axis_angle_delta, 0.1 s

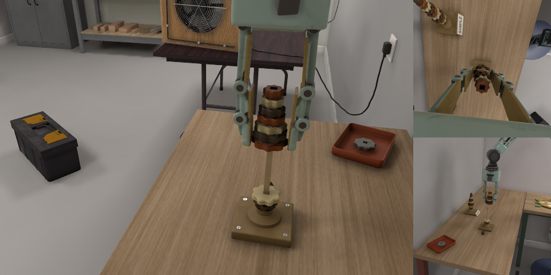R 667 294 1044, 1 0 -100, -100 0 -1, 56. Base. Camera 690 -229 1323, -20 85 -49, 97 23 0

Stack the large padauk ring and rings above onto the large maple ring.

position: 0.1 2.7 0.2; rotation: 0.40 0.91 0.13 0.4; gripper: 5.4
